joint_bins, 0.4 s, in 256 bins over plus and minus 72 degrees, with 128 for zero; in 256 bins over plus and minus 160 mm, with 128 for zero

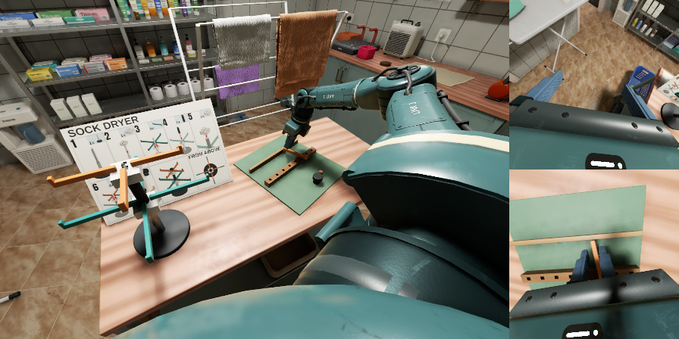R joints 91 71 -120 59 -67 53 -27, 474 -608 66, 23 2 -97, 14 -99 1, 19. L joints 59 122 -54 138 -108 43 47, 375 444 327, 76 14 -63, 18 -98 0, 110. Torso joints 471. Base. Head -43 44. Camera 89 -57 554, 53 -50 -69, -69 -73 0

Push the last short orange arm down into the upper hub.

120 123 129 121 134 124 124 44 128 128 128 128 128 128 128 255 128 128 128 128 128 128
